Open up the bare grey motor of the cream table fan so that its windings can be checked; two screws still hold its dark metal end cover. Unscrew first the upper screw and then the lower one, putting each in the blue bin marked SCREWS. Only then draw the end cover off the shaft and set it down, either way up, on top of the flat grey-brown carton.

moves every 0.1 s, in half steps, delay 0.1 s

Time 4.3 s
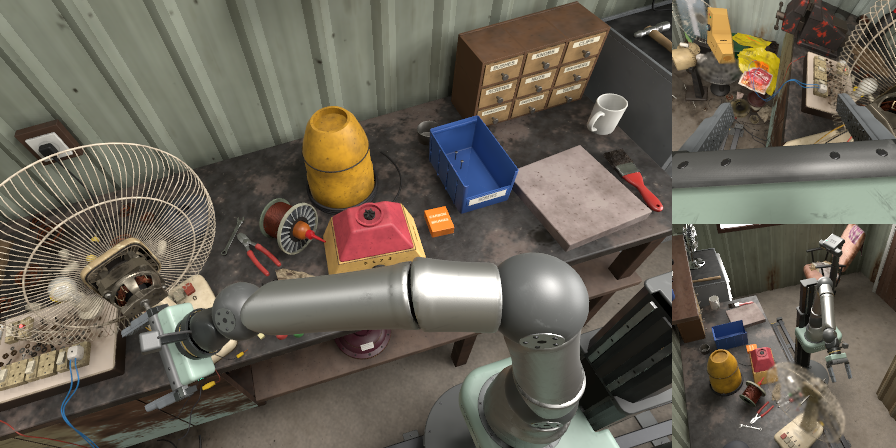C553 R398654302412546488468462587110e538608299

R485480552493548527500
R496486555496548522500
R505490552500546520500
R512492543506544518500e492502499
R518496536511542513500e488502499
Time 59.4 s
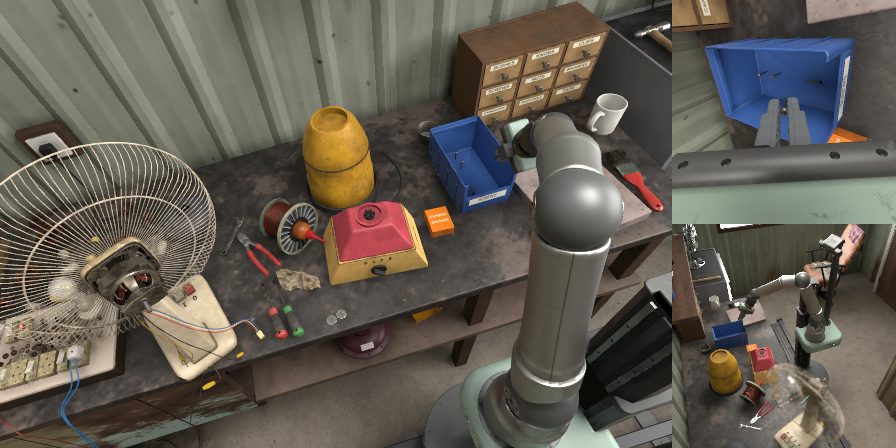C553 R577700438485582555522558421008e559610329

R495520509494500499500
R490544517488502497500
R484564524483502496500
R482572524483502494500
R486574520485502495500
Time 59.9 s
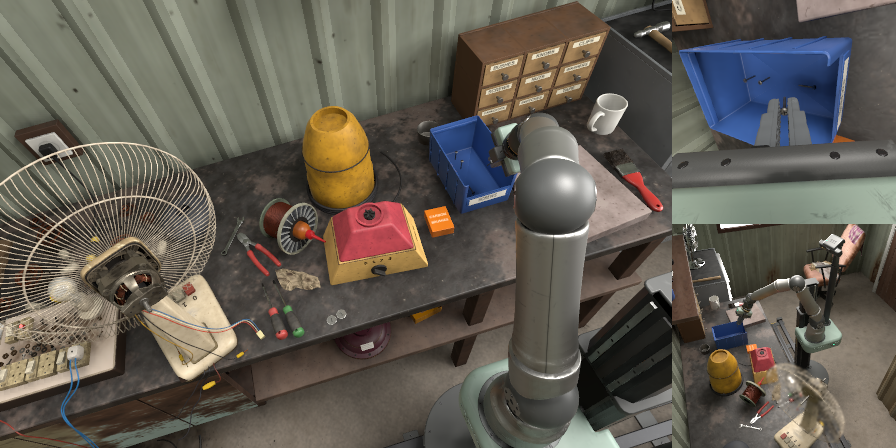C553 R574711442487587547522549416008e556614338

R491570513490502497500
R497566508
R496564502498500500500
R500556500
R500544500
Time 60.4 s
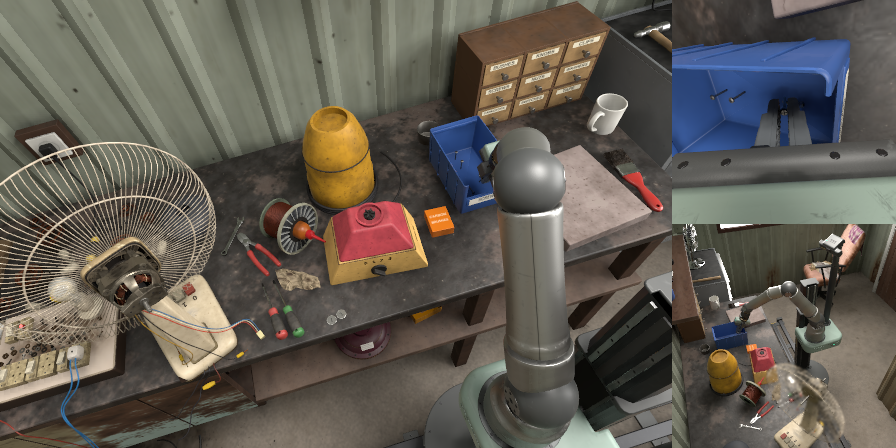C553 R572730444489591541522542412008e553622351

R500524500
R500508500500500500512
hold
hold
hold
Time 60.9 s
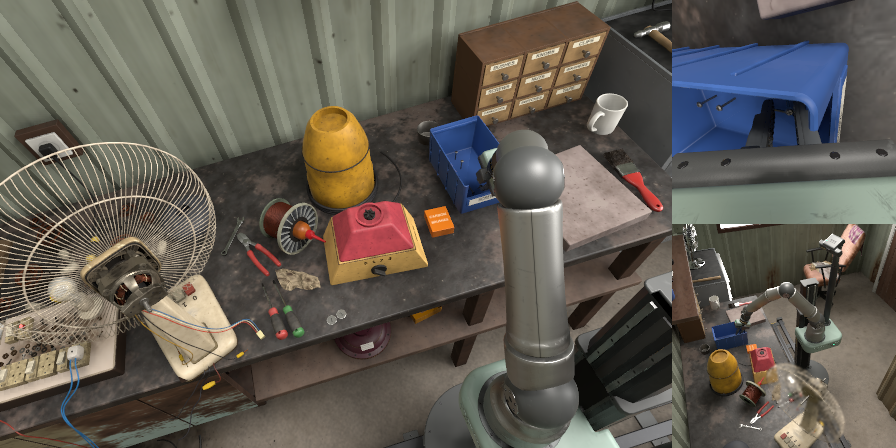C553 R572734444489591541522543412020e554624354

hold
hold
hold
R500476500
R500448498
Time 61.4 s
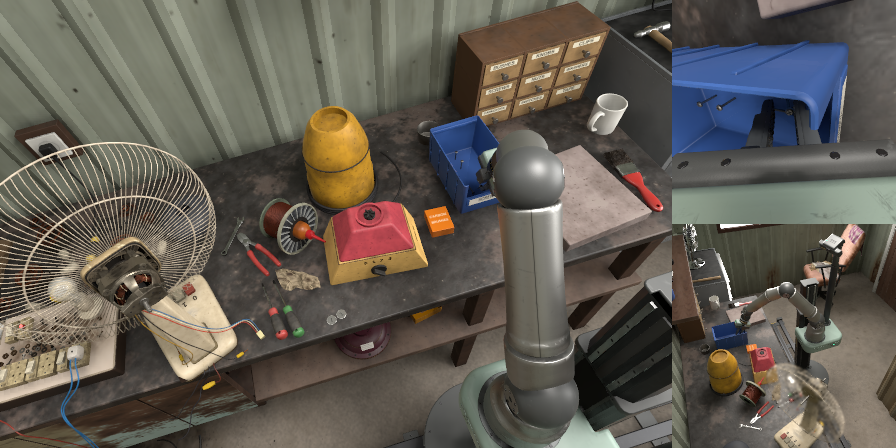C553 R572732445489591541522543412020e554623353

R502424496e484476461
R503408492502500500500e489468449
R505394473508500501500e505456427
R506386457512500503500
R491386453514498503500
